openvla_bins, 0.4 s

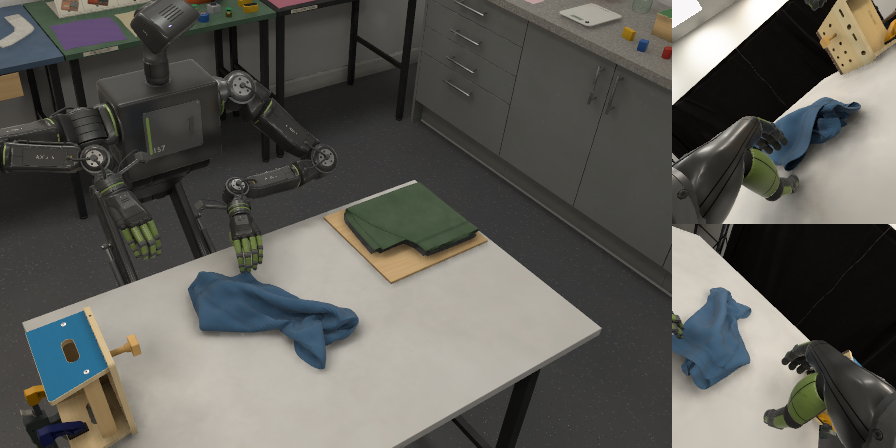R -445 50 1706, 8 86 51, 70 32 -65, 73, tips 15 3 125, 21 91 125, 4 90 125, -13 91 122, -27 90 109. L -245 112 1925, 11 99 7, -23 -4 97, 48, tips 14 -18 124, 21 -81 125, 4 -80 125, -12 -81 121, -27 -83 109. Base. Camera 1315, 5 -79 -62

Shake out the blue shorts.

128 128 128 128 128 128 192 128 128 128 128 128 128 128 128 128 128 128 128 128 128 128 131 134 116 128 128 128 154 128 129 128 128 129 128 128 128 128 128 128 128 128 128 128 128 128 128
